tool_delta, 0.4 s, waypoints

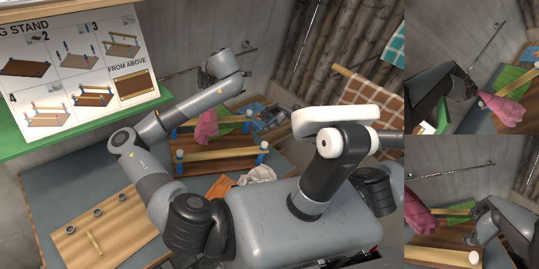R 297 705 782, -67 74 -1, -2 0 100, 46, tips 17 16 123, 26 78 125, 6 78 124, -15 78 121. L 59 556 795, -12 98 15, 19 18 -97, 0, tips 15 -41 124, 24 -52 125, 6 -46 124, -13 -47 121. Base. Camera 1730, 5 71 70, 100 -7 0

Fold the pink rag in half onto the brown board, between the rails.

R500500500500500500501t500500500i500500500m500500500r500500500 L500500500500500500501t506469485i498521490m500507496r500500500
